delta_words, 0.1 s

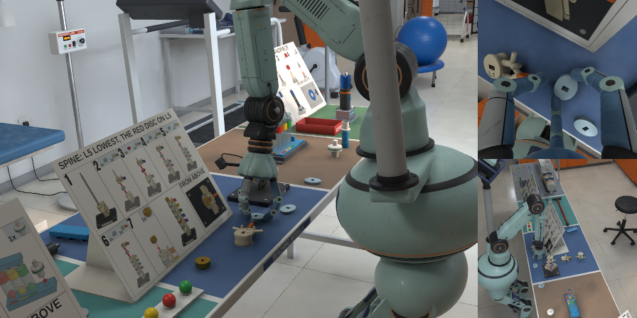R 7 569 1248, -14 96 -25, 49 29 82, 43, tips 0 -25 145, 29 14 146, -28 14 146. Base. Camera 590, -2 32 95, 100 5 0

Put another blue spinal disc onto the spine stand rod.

R left 3 up 22 away 3 tipaway 0 close 15t500501500i492499498m508498498 B500500500
